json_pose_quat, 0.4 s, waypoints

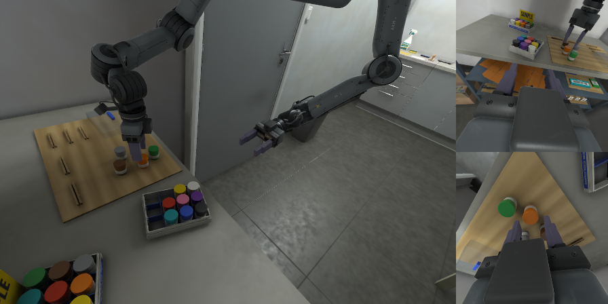R 349 -514 73, 1 0 -100, 100 2 1, 48. L 332 -160 103, 57 -79 -21, -81 -59 0, 60. Base. Camera 876 -345 527, -76 16 -63, 9 99 14
{"right": {"position": [0.349, -0.514, 0.073], "rotation": [0.002, 0.702, 0.713, 0.002], "gripper": 0.048}, "left": {"position": [0.332, -0.160, 0.103], "rotation": [0.287, 0.692, -0.353, 0.560], "gripper": 0.060}, "base": [0.000, 0.000, 0.000]}

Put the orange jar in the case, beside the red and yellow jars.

{"right": {"position": [0.347, -0.515, 0.057], "rotation": [0.001, 0.694, 0.720, 0.002]}}
